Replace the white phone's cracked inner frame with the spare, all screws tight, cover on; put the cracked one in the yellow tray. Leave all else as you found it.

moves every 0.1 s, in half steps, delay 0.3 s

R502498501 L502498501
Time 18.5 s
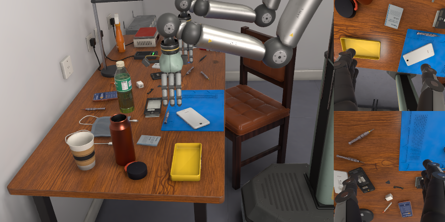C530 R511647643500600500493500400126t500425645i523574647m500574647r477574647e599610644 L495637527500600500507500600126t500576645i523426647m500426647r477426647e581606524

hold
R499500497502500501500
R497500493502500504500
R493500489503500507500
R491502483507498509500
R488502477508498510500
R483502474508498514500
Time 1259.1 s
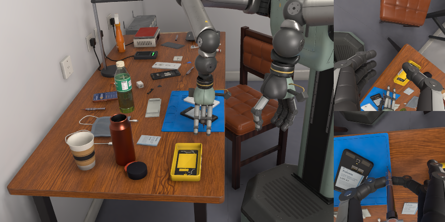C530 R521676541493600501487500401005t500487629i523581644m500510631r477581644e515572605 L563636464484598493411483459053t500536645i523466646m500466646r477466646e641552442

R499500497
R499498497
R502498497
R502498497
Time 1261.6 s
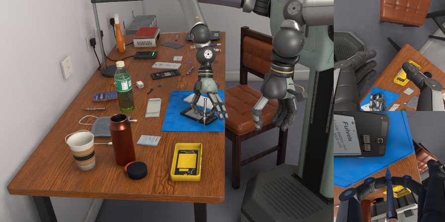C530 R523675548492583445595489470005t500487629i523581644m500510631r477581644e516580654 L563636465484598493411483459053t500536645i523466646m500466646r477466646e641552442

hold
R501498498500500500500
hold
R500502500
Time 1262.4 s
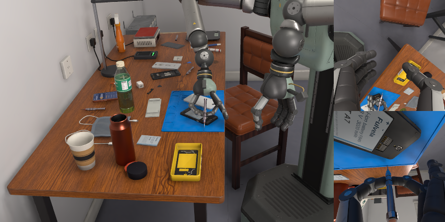C530 R523677549493578437599500490005t500487629i523581644m500510631r477581644e518585661 L563635465484598493411483459053t500536645i523466646m500466646r477466646e641553442

hold
hold
hold
R502500501
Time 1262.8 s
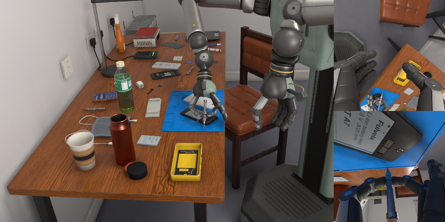C530 R523678549493578437599500489005t500487629i523581644m500510631r477581644e518587662 L563636465484598493411483459053t500536645i523466646m500466646r477466646e641552442

R501502498
hold
R501498498
R501498498
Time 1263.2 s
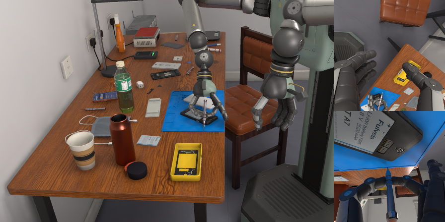C530 R523678549493578437599500490005t500487629i523581644m500510631r477581644e518587662 L563635465484598493411483459053t500536645i523466646m500466646r477466646e641552442

R501498498
hold
hold
hold
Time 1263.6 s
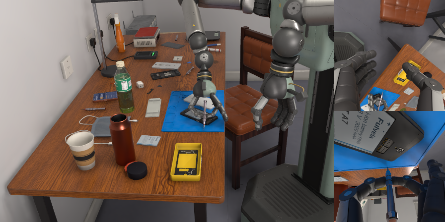C530 R523678549493578437599500490005t500487629i523581644m500510631r477581644e518587661 L563636465484598493411483459053t500536645i523466646m500466646r477466646e641552442

R502496501
R502494501
R502494501
R502492501
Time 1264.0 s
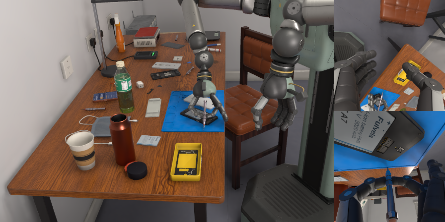C530 R523678549493578437599500490005t500487629i523581644m500510631r477581644e518587661 L563636465484598493411483459053t500536645i523466646m500466646r477466646e641552442

R501488498505500499500
R499482486531498495500
R497476473559498495500e463440350
R495474465572500496500e474438308
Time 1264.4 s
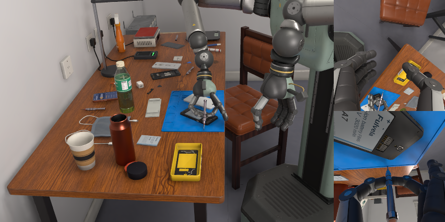C530 R523676548494578438599500489005t500487629i523581644m500510631r477581644e518585660 L563635465484598493411483459053t500536645i523466646m500466646r477466646e641552442

R498480464575502496500
R499482474558502497500
R503486488529502498500
hold
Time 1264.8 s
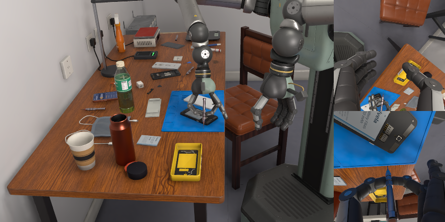C530 R522673544498597474600500490005t500487629i523581644m500510631r477581644e513572624 L563636464484598493411483458053t500536645i523466646m500466646r477466646e641552442

hold
hold
hold
hold
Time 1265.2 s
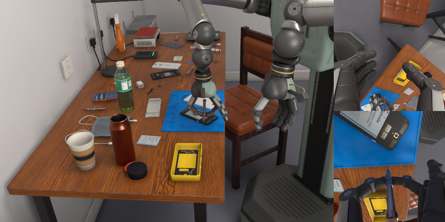C530 R522671542499600493599500489005t500487629i523581644m500510631r477581644e514569614 L563635465484598493411483459053t500536645i523466646m500466646r477466646e641552442

R503500499
hold
hold
hold
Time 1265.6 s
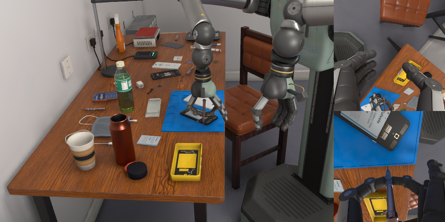C530 R522671541499600493599500489005t500487629i523581644m500510631r477581644e514570613 L563636464484598493411483458053t500536645i523466646m500466646r477466646e641552442

hold
hold
R495496513500450500500
R490494524500402500500
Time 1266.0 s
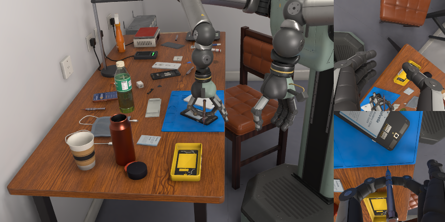C530 R522671541499600493599500489005t500487629i523581644m500510631r477581644e514570613 L563636464484598493411483458053t500536645i523466646m500466646r477466646e641552442

R489494531498384499500e506472513
R489494531498384499500
R486492527500382500500
R486494527500382500500
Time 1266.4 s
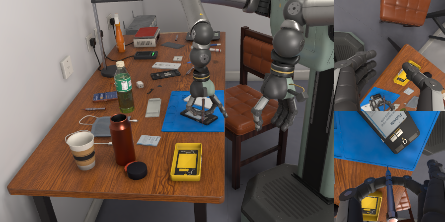C530 R521671544502600494594500535005t500487629i523581644m500510631r477581644e515566616 L563636464484598493411483459053t500536645i523466646m500466646r477466646e641552442

R486494527500382500500e513470489
R485494526500382500500e515464486
R486494524500382500500e516466484
R485496529498384499500e516470489
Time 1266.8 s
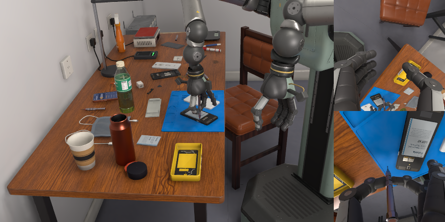C530 R518670550506600498532500595005t500487629i523581644m500510631r477581644e517559616 L563636464484598493411483458053t500536645i523466646m500466646r477466646e641552442

R474504552498382499500
R463510571500384500500
R467514560500384500500e491512532
R481512535500390500500e478538533
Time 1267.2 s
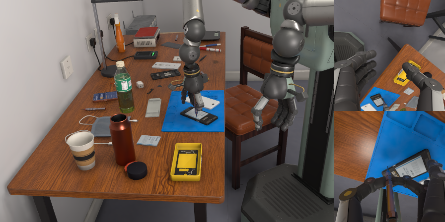C530 R514669556506600504447500585005t500487629i523581644m500510631r477581644e520552615 L563636464484598493411483458053t500536645i523466646m500466646r477466646e641552442

R493508517500432500500e484530519
R499502506500474500500
hold
hold
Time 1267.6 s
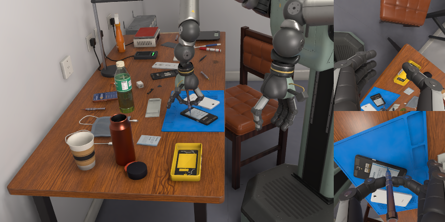C530 R508672567501600506402500521005t500487629i523581644m500510631r477581644e518556622 L563635465484598493411483459053t500536645i523466646m500466646r477466646e641552442

R502498501500500500500
hold
hold
hold
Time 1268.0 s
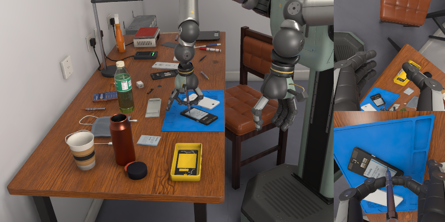C530 R508672567501600507401500516005t500487629i523581644m500510631r477581644e518556622 L563636464484598493411483459053t500536645i523466646m500466646r477466646e641552442

R501500503
R500502504500498500500e493514503
R497504505e490520508
R498504503e491518507
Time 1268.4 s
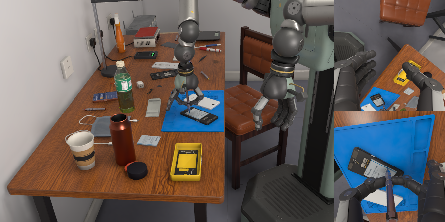C530 R508672567501600507401500516005t500487629i523581644m500510631r477581644e518556622 L563636465484598493411483459053t500536645i523466646m500466646r477466646e641552442

R500502504e495512504
R500500504
hold
hold
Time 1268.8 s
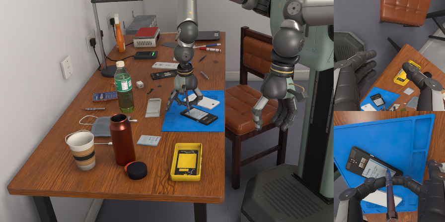C530 R507673567501600507401500515005t500487629i523581644m500510631r477581644e516559624 L563636465484598493411483459053t500536645i523466646m500466646r477466646e641552442

hold
R500500504
hold
R498500503
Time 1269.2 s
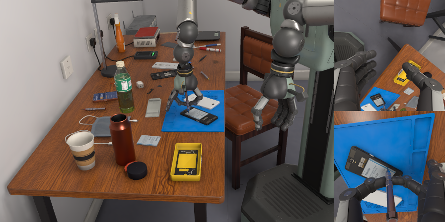C530 R507673568501600507401500515005t500487629i523581644m500510631r477581644e516559624 L563636465484598493411483458053t500536645i523466646m500466646r477466646e641552442

R497500505
hold
R498498503
hold
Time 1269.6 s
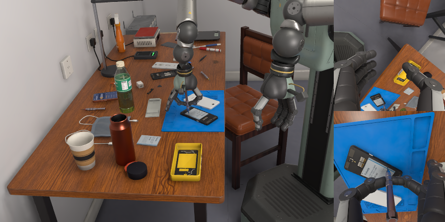C530 R507674568501600507401500515005t500487629i523581644m500510631r477581644e516559624 L563636465484598493411483459053t500536645i523466646m500466646r477466646e641552442

hold
R501498503
hold
hold
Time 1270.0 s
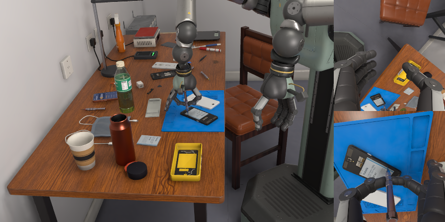C530 R506674569501600507401500515005t500487629i523581644m500510631r477581644e516559625 L563636465484598493411483459053t500536645i523466646m500466646r477466646e641552442

hold
hold
hold
R501498503
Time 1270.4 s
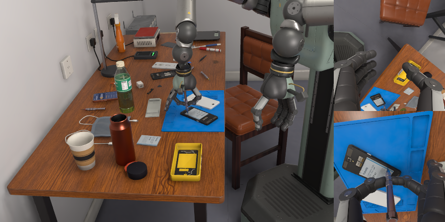C530 R506674569501600507401500515005t500487629i523581644m500510631r477581644e516559625 L563636465484598493411483459053t500536645i523466646m500466646r477466646e641552442

hold
R502498504
hold
hold
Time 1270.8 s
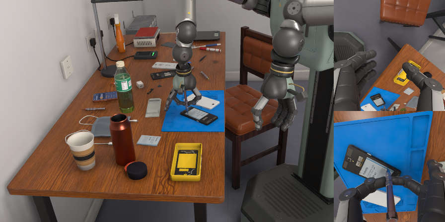C530 R506674569501600507401500515005t500487629i523581644m500510631r477581644e516559625 L563636465484598493411483459053t500536645i523466646m500466646r477466646e641552442

hold
hold
hold
hold
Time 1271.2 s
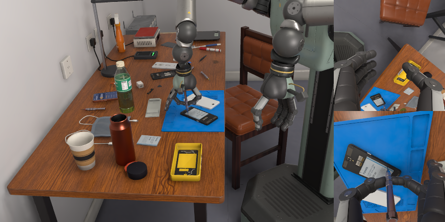C530 R506673569501600507401500515005t500487629i523581644m500510631r477581644e516559625 L563636465484598493411483459053t500536645i523466646m500466646r477466646e641552442

hold
hold
hold
hold
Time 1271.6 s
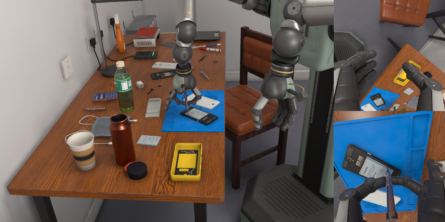C530 R506673569501600507401500515005t500487629i523581644m500510631r477581644e516559625 L563636465484598493411483459053t500536645i523466646m500466646r477466646e641552442

hold
hold
hold
hold
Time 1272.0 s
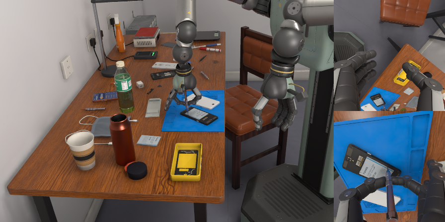C530 R506673569501600507401500515005t500487629i523581644m500510631r477581644e516559625 L563636465484598493411483459053t500536645i523466646m500466646r477466646e641552442

hold
hold
hold
hold
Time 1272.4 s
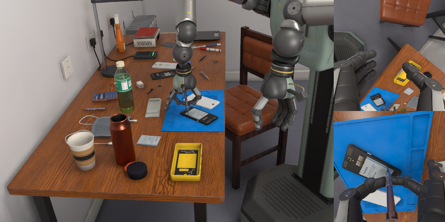C530 R506673569501600507401500515005t500487629i523581644m500510631r477581644e516559625 L563636465484598493411483459053t500536645i523466646m500466646r477466646e641552442

hold
hold
hold
hold
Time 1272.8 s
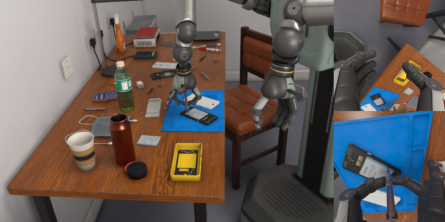C530 R506673569501600507401500515005t500487629i523581644m500510631r477581644e516559625 L563636465484598493411483459053t500536645i523466646m500466646r477466646e641552442

R502498501
R503498499
hold
hold
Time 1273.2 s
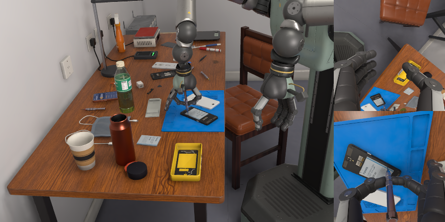C530 R506673569501600507401500515005t500487629i523581644m500510631r477581644e516559625 L563636465484598493411483459053t500536645i523466646m500466646r477466646e641552442

hold
R502498501
R503498499
hold
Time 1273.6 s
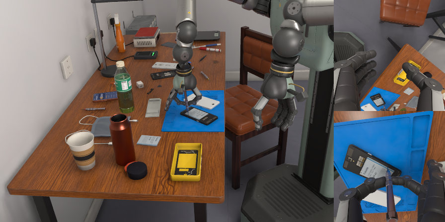C530 R506673569501600507401500515005t500487629i523581644m500510631r477581644e516559625 L563636465484598493411483459053t500536645i523466646m500466646r477466646e641552442

hold
R502500501
hold
hold
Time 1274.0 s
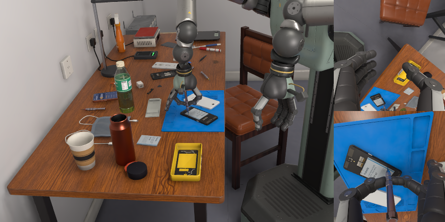C530 R507673568501600507401500515005t500487629i523581644m500510631r477581644e516559625 L563636464484598493411483459053t500536645i523466646m500466646r477466646e641552442

hold
R502502501
R502504501
hold
R501502503500508500500
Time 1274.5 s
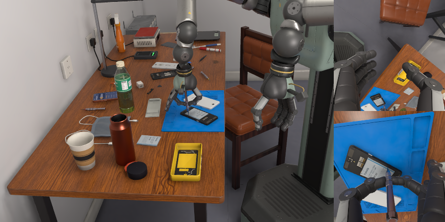C530 R507674568501600507401500515005t500487629i523581644m500510631r477581644e516559624 L563636465484598493411483459053t500536645i523466646m500466646r477466646e641552442

R501502503500550500500
R501502505500594500500e484544530
R503502507500616500500
R503502507500620500500
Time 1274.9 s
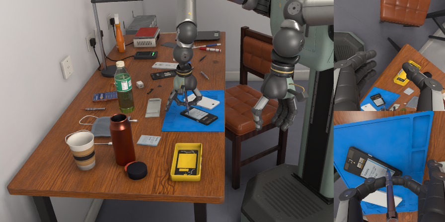C530 R507674568503600506408500538005t500487629i523581644m500510631r477581644e516561625 L563636464484598493411483459053t500536645i523466646m500466646r477466646e641552442

R506502506502620501500
R506502506502620501500
R507502504500620500500
R507502504500620500500e499516525
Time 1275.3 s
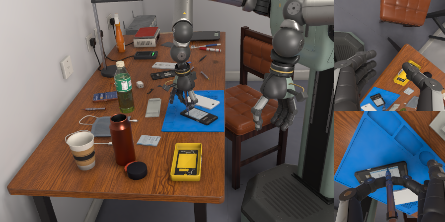C530 R507674569506600503461500592005t500487629i523581644m500510631r477581644e513569633 L563636465484598493411483459053t500536645i523466646m500466646r477466646e641552442

R505502503500620500500e501506517
R506502501502620501500
R507502500502618501500
R505502499500620500500
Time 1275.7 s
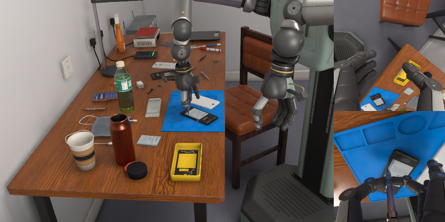C530 R508674569505600496557500582005t500487629i523581644m500510631r477581644e513573639 L563636465484598493411483459053t500536645i523466646m500466646r477466646e641552442

R505502499500620500500
R504502498500620500500e497514501
R504502498500620500500
R502502497500620500500
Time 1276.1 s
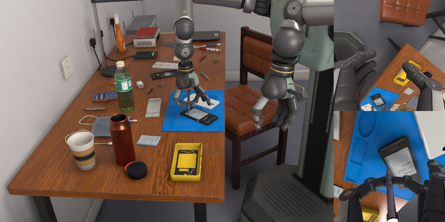C530 R509674568501600493598501519005t500487629i523581644m500510631r477581644e513578642 L563635465484598493411483459053t500536645i523466646m500466646r477466646e641552442

R499502497500618500500e497504482
R499502497500618500500e499478474
R501502498500620500500e501470468
R498502499500620500500e500480469
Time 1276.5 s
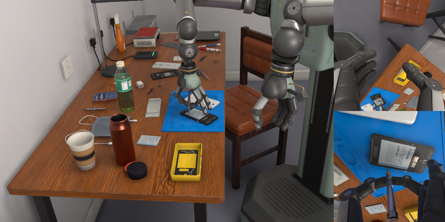C530 R508674567494600495568500427005t500487629i523581644m500510631r477581644e512579640 L563636465484598493411483459053t500536645i523466646m500466646r477466646e641552442

R497502501500620500500e500486469
R496502502500620500500e500488472
R496502502500618500500e501488475
R496502502500620500500e501490479
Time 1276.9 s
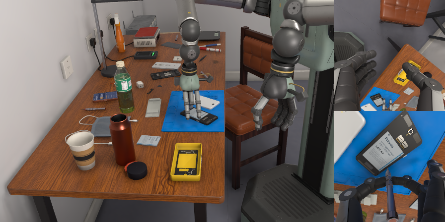C530 R508674567493600500497500400005t500487629i523581644m500510631r477581644e513574634 L563635465484598493411483459053t500536645i523466646m500466646r477466646e641552442

R498502503500620500500
R499502506500610500500e497514493
R500502504500568500500
R501502503500526500500
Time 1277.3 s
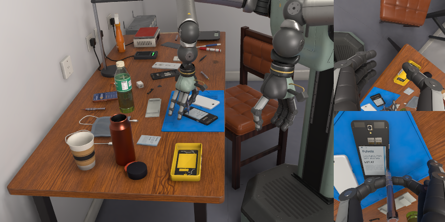C530 R507674567496600506420500440005t500487629i523581644m500510631r477581644e513573630 L563636464484598493411483459053t500536645i523466646m500466646r477466646e641552442

hold
hold
R501494503
R501486503500490500500
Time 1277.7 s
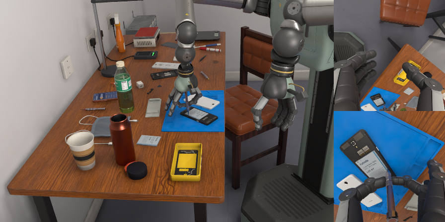C530 R507674567498600507405500467005t500487629i523581644m500510631r477581644e512574630 L563636465484598493411483459053t500536645i523466646m500466646r477466646e641552442

R502486501500448500500
R503492499500406500500e503482502
R504498498498386499500e504482500
R504500498498382499500
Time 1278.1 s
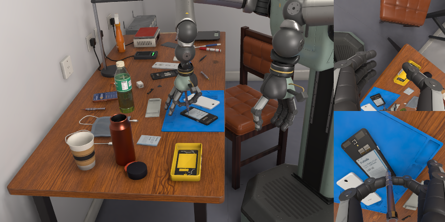C530 R507672567497600506412500452005t500487629i523581644m500510631r477581644e513572630 L563636465484598493411483459053t500536645i523466646m500466646r477466646e641552442

R504500500500382500500e504484509
R506498501500380500500
R506496501500382500500e506482510
R505498503498382499500
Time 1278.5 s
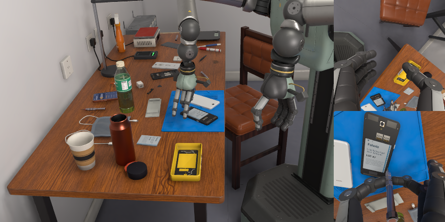C530 R507672567493600501491500400005t500487629i523581644m500510631r477581644e514568632 L563636465484598493411483459053t500536645i523466646m500466646r477466646e641552442

R505498503498382499500e506486513
R504500505500380500500
R502498504500380500500e505484503
R501498505500380500500
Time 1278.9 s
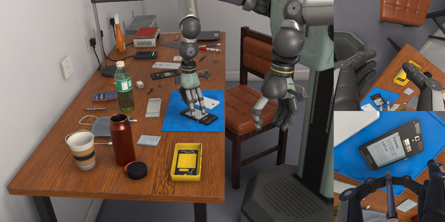C530 R508672567495600496563500423005t500487629i523581644m500510631r477581644e515565635 L563636465484598493411483458053t500536645i523466646m500466646r477466646e641552442

R501498505500382500500e505482496
R503500507498380499500
R501498505498384499500
R499498506500386500500e500496488
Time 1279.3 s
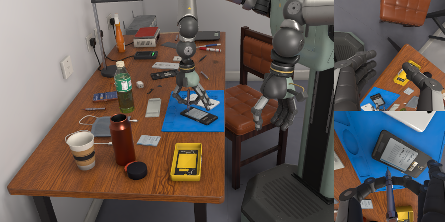C530 R509672568501600494599500513005t500487629i523581644m500510631r477581644e516561636 L563635465484598493411483459053t500536645i523466646m500466646r477466646e641552442

R498498503500386500500e495510488
R499500502500386500500e493516491
R498500503500386500500e493518489
R498498503498380499500e493520489
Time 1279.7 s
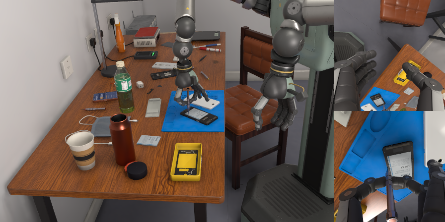C530 R508672568506600497555500583005t500487629i523581644m500510631r477581644e516560634 L563636465484598493411483459053t500536645i523466646m500466646r477466646e641552442

R498498503498380499500e493520489
R497498501500382500500
R498498499499380502500e497504477
R498498499500380500500
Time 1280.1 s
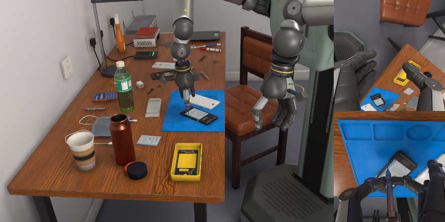C530 R508672569507600501482500598005t500487629i523581644m500510631r477581644e515564632 L563636465484598493411483459053t500536645i523466646m500466646r477466646e641552442

R498500499500380500500
R497498498500382500500
R501498498498420499500
hold
